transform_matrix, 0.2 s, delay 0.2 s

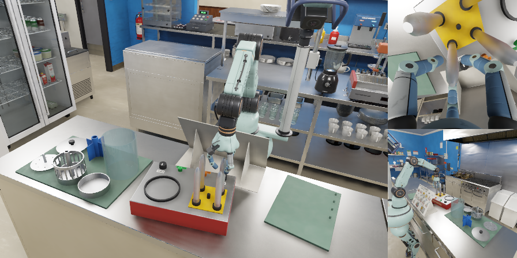R 510 46 222, -1 0 -100, -74 -68 0, 37, tips 0 -27 146, 23 12 147, -23 14 146. Base. Camera 1302 254 852, -80 -33 -50, -40 91 3
matrix: 0.678 -0.735 -0.005 0.510 -0.735 -0.678 0.002 0.046 -0.005 0.003 -1.000 0.222; gripper: 0.037; thumb: 0.000 -0.027 0.146; index: 0.023 0.012 0.147; middle: -0.023 0.014 0.146
base: 0.000 0.000 0.000

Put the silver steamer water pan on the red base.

matrix: 0.678 -0.735 -0.005 0.510 -0.735 -0.678 0.002 0.047 -0.005 0.003 -1.000 0.254; gripper: 0.038; index: 0.023 0.013 0.146
